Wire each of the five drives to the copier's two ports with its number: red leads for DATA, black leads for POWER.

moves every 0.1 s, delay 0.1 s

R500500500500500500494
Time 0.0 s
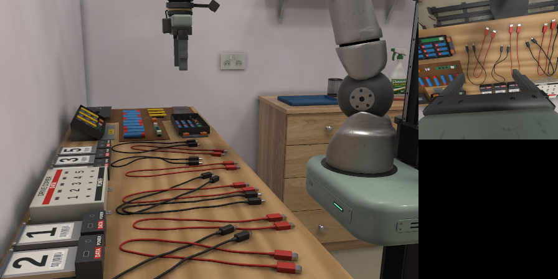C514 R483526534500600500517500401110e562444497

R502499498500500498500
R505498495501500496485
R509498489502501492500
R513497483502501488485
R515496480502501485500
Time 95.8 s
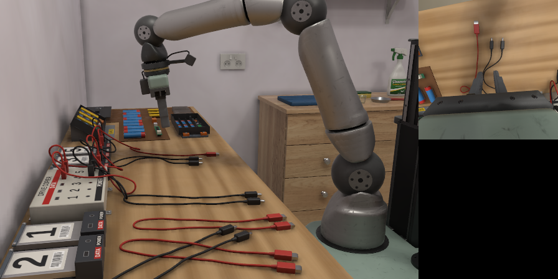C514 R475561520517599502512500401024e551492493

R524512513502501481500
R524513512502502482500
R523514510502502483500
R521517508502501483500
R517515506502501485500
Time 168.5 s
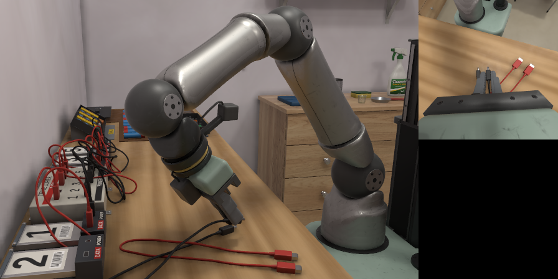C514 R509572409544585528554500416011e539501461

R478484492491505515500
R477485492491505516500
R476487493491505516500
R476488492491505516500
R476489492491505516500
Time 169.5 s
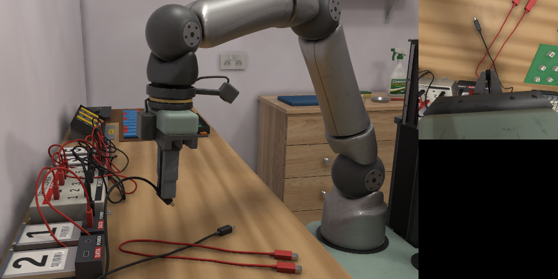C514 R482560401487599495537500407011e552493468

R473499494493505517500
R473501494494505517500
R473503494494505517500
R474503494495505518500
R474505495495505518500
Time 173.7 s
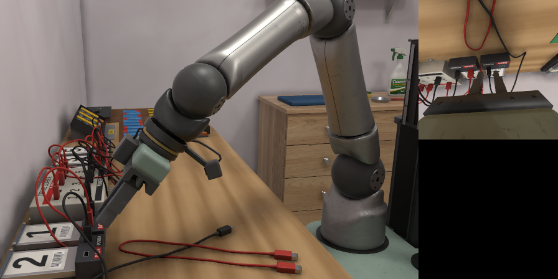C514 R464566397445583492514500401024e557492465

R527488503502504482500
R528490503502505481500
R529493502502505481500
R529495502502505482500
R529497502501505482500
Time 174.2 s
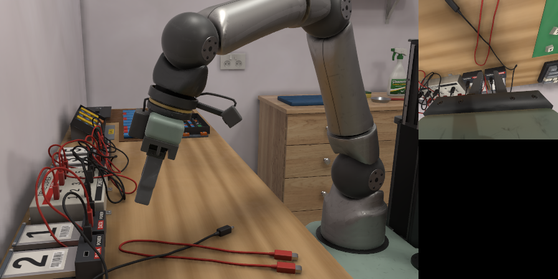C514 R478560398473596498507500400024e555492465

R529499501500505481500
R529502500500504481500
R529503500500504482500
R529505499500505482500
R529507499500505482500e489504501
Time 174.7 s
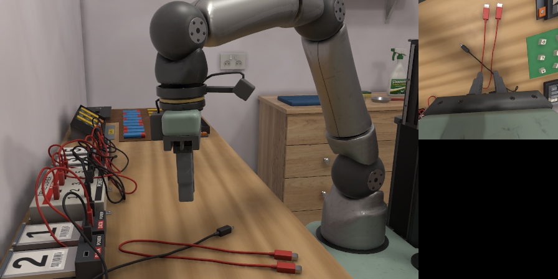C514 R496560399510599499497499400024e551494464

R528510499499504482500
R527510499499504482500
R527512498499505481500
R526514499498505481500
R524515501497504483500
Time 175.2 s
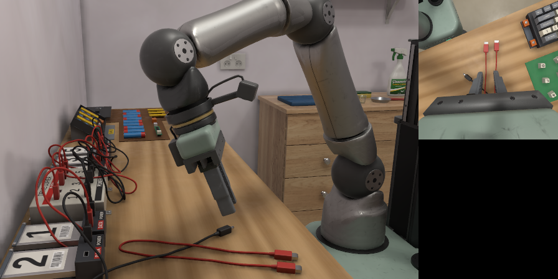C514 R510565398540591496489500401024e547495465

R521516501497504484500
R515513501498503488500
R510509500499502492500
R506504500
R502502500500501498500
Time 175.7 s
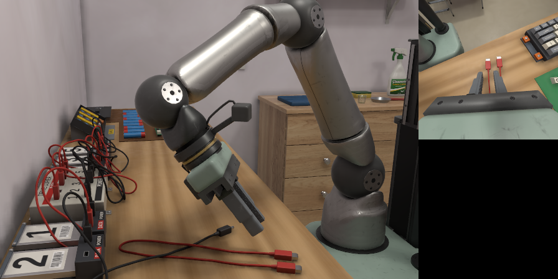C514 R520572398562578489483500402024e543497466

hold
hold
hold
R506504499499500498500
R511508498499501496500
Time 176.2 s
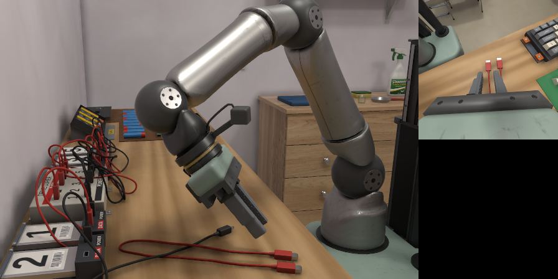C514 R521573398563577488482500402024e543497466

R514511497499501495500
R515513498499501495500
R511513498499501496500
R507512499
R504509499
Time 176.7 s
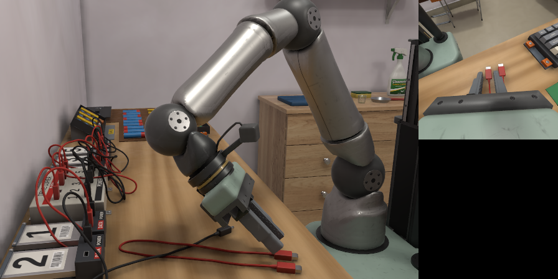C514 R528579397569571486480500402024e541498466

R503505499
hold
hold
R499500500500500500476
hold
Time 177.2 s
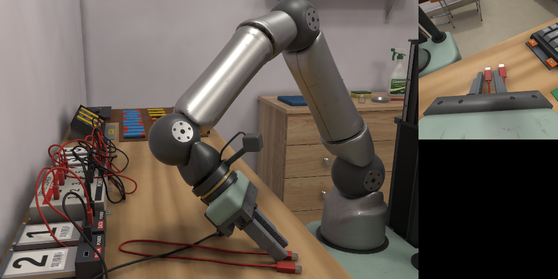C514 R529581396569571486480500402021e541498465

hold
hold
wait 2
R499491500501499502500
R496482502501499506500
R486477511502498511500
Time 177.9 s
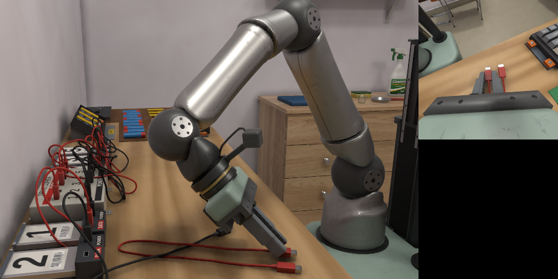C514 R528578397566574487481500402015e544497466

R474476521503496515500
R467478527503495517500
R465482530503495518500
R463484532502495518500
R463484531502495518500
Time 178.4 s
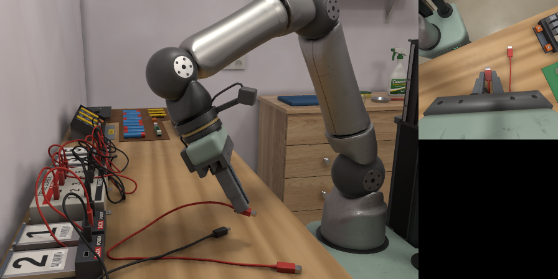C514 R510566411541591495489499401015e553492471

R463484530502496519500
R462485529502496519500
R462486528501495518500
R460488526501495518500
R459489524500496519500
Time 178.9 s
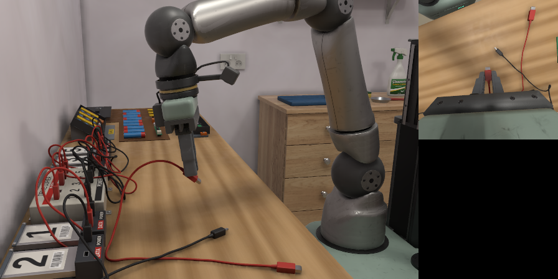C514 R491559426511599499497500400015e559489475

R458490521500496519500
R457491518500495519500
R455494515500495518500
R453496512499496518500
R451498508498496519500
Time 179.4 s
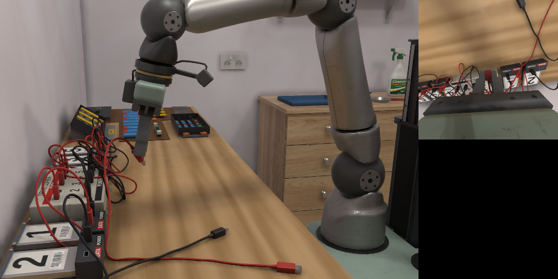C514 R465554437473596498507500400015e561488478

R451500505498495519500
R451502504498495518500
R453507503497496518500
R458512502497496518500
R469519501497496516500
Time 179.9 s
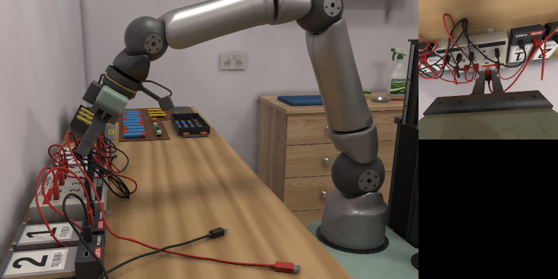C514 R441556439445583492515500401015e556490478

R480525499497497514500
R490523498498498510500
R496516498499499505500
R499509499
R499505500500500501500
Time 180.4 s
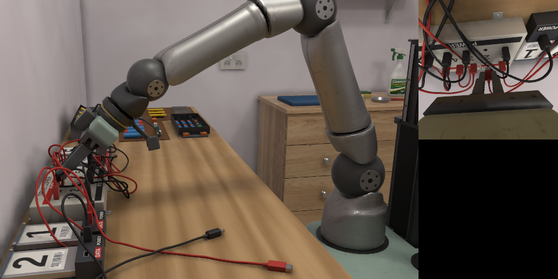C514 R433566439431571487519500402015e552491477

hold
hold
hold
R498499503
R496498506
R496499505
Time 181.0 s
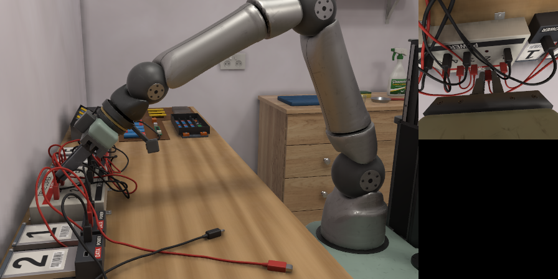C514 R432566440431571487519500402015e552491477

R498501502499500500500
R498504498
R497507497
R497505498
hold
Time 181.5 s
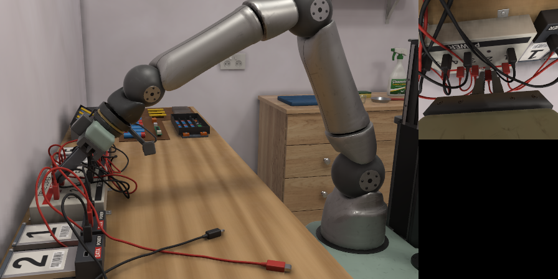C514 R430568440431571486519500402015e550492477

R505500499
R509500498
R511500498
R510500499
R507500499
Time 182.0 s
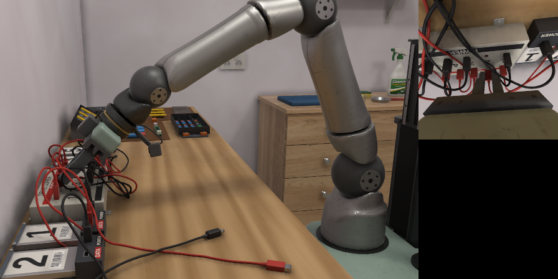C514 R435568439431571486519499402015e553491477

hold
R495500500
R491500500
hold
R498500499
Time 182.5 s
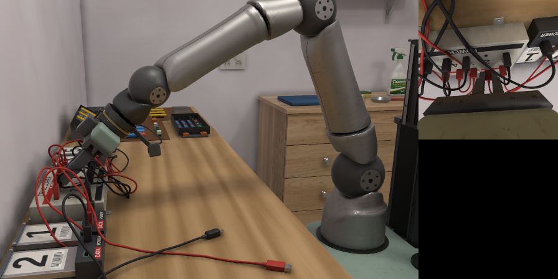C514 R433568439431571486519499402015e552491477

hold
hold
hold
R500502500
R500504500
R500506500
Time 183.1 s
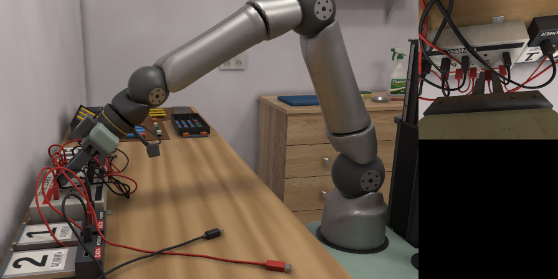C514 R433568439431571486519499402015e552492476

R500507500
R500507500
hold
hold
R499510500501500498500
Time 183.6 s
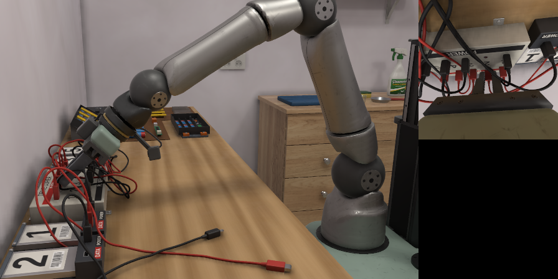C514 R433569439430570486519499402015e552492476

R499514500501500497500
R499517500
R499519500501500496500
R499517500
hold
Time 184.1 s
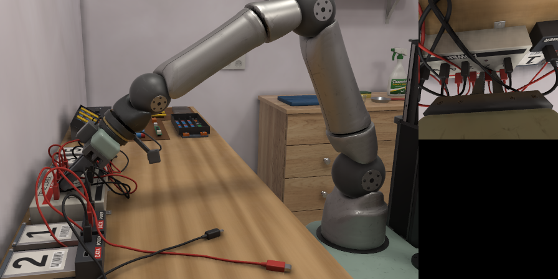C514 R433570439430570486520500402015e551492475

R500510500501500497500
R500505500
R500501500500500498500
R500498500
hold
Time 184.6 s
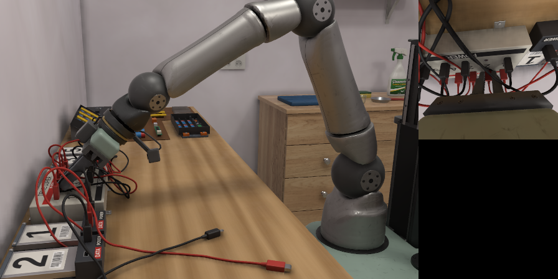C514 R433570439431571486520500402015e551492476

hold
R500498500500500501510
R500498500500500501509
R501499500
hold
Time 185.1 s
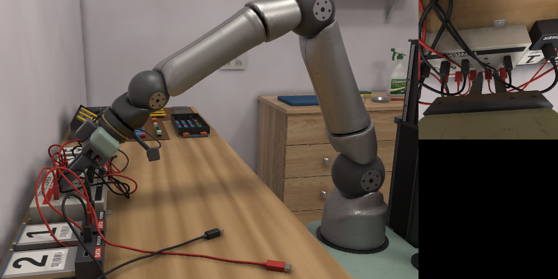C514 R433570439431571486520500402024e551492476

R501499500500500499500
R502495501501500497500
R505488502501499494500
R510478502502497489500
R515471503504496484500
R521472504505495482500
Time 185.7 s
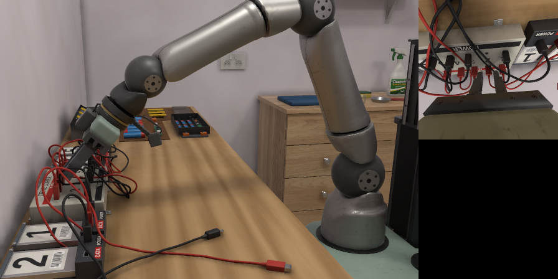C514 R435564440438577486521500402024e552491479

R526476504504495482500
R531482503505495483500
R533488499505495482500e498500502
R534494494506496482500e494502500
R534500491506496482500
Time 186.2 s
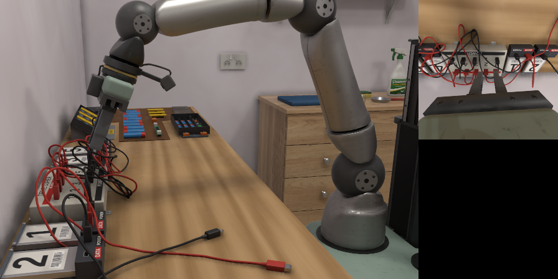C514 R450552441468594489531500405024e553491481

R534504485507495483500
R532506482507495483500
R530509479507496483500
R527511478507496483500
R526513476508495483500
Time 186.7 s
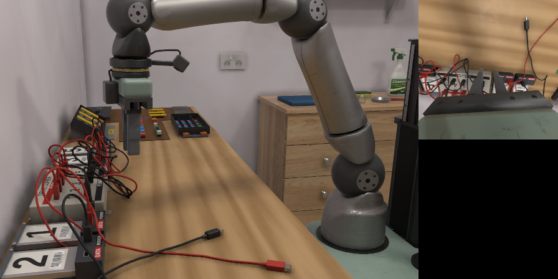C514 R470554431503600501539500408024e544495476

R525514475508495483500
R525515474508496484500
R524515475508496484500
R524516476508495484500
R524518478509495484500
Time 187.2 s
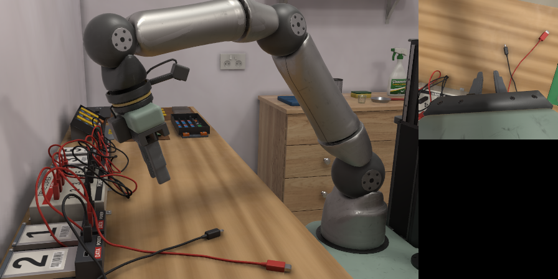C514 R483562417533593518547500412024e532504464

R524519481509496485500
R522520485508496486500
R517516490506497489500
R511511493504498493500
R506506497502499497500
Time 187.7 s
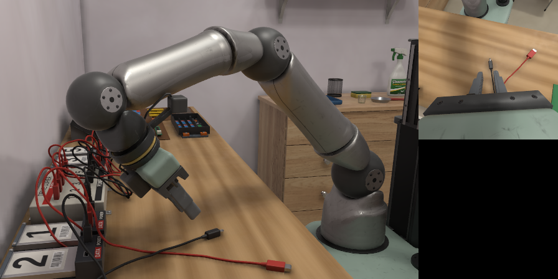C514 R494572409552578533554500416024e525514454

R502503498501500498500
hold
R500500500
hold
hold
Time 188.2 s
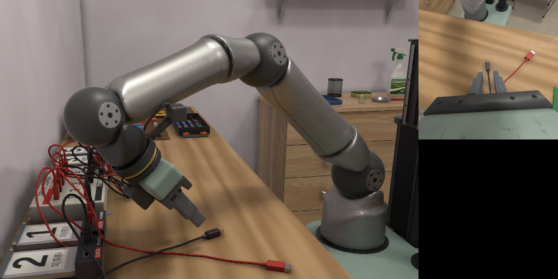C514 R496573408554576535554500416024e524514454

R504504503501499499500
R509508507502499497500
R512511509503499496500
R512513510503498496500
R510513507502499497500
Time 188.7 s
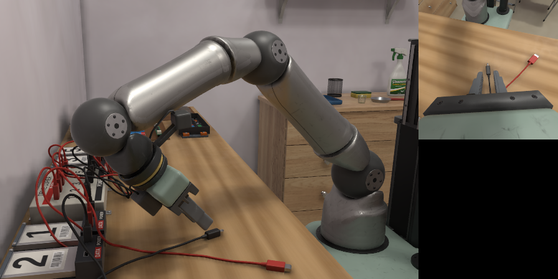C514 R500577411557573538555500417024e525513455

R506512505501500498500
R503509503
R502505501
R501502500
hold
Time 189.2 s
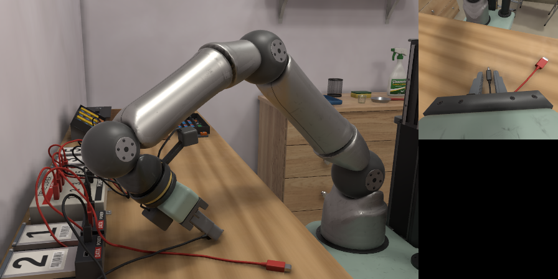C514 R502581413559571539556500417024e525513455

R500500500500499500476
hold
hold
hold
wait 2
R499493500498501503500
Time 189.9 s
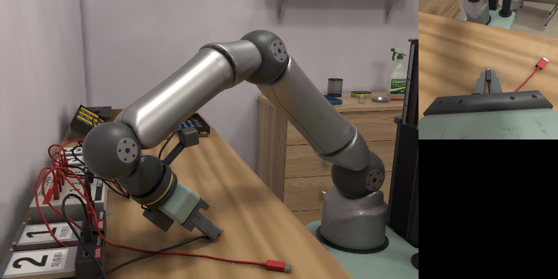C514 R502581413558571540557500418011e525513455

R497486500496502506500
R492480505494503510500
R487479511492504513500
R483481516491505515500
R481485518491505515500
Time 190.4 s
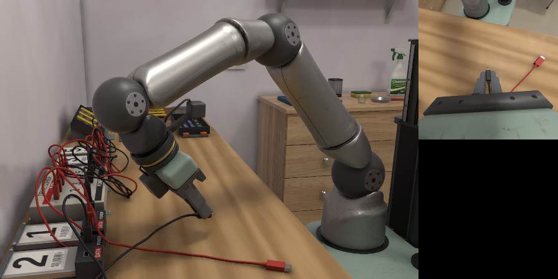C514 R497572417545585527551500414011e534503464

R480487519491504515500
R479488519491504516500
R478488520492505516500
R479488520492505516500
R479489518492504517500
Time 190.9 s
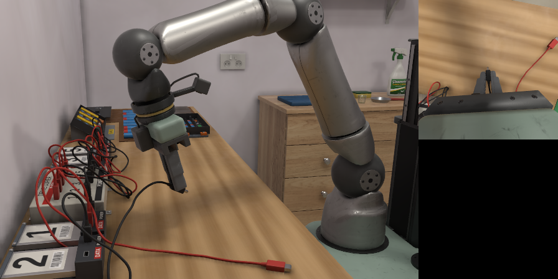C514 R487566427521597511544500410011e545495473

R478490517493505517500
R477491517493505516500
R476492516493504516500
R475492513493504517500
R474493511494505517500
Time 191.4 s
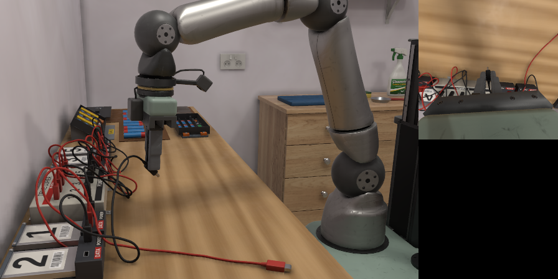C514 R472560437487599495535500407011e560488480

R473495510494505517500
R472498508494505517500
R471499506494505518500
R470500504495504518500
R470503503495504518500
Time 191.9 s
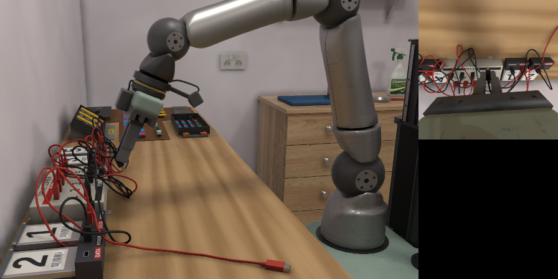C514 R458559441458590488527500404011e565487481

R472506502496505517500
R478511502497504515500
R485514500497503513500
R491513499498503510500
R495510498499502506500
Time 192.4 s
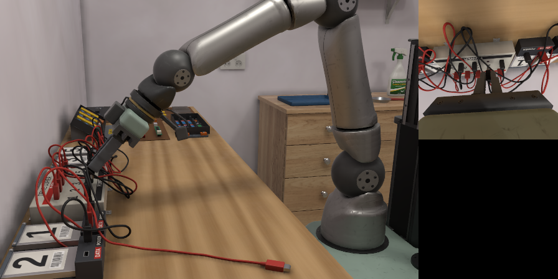C514 R446564442433573487520500402011e564487480

R498507499499500503500
hold
hold
hold
hold
R499502499
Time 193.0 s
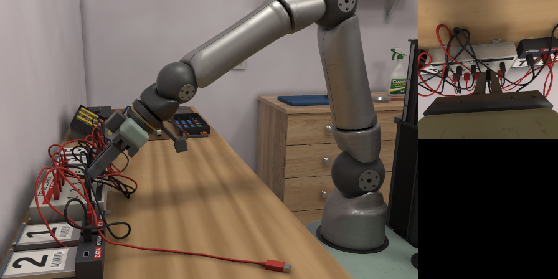C514 R445566442431571486520500402011e563488480

R499504499500501500500
R499506500
R500508500
R500510500
R500512500500500499500
